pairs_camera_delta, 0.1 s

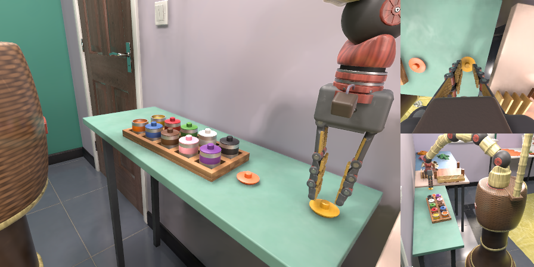R 227 98 412, -4 94 35, 79 24 -56, 28. Camera 275, 4 -94 -35

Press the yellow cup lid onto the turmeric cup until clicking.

position x=+0 y=+14 z=+5 grip=-18
